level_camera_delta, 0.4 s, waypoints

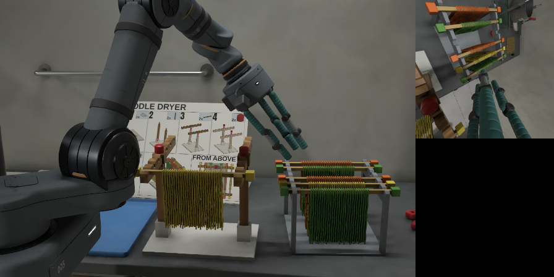R 185 331 1136, 59 80 -7, 74 -51 43, 34. Base. Camera 581, -1 26 97, 100 2 0

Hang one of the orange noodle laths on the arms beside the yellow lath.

R625570555501495500500 B500500500
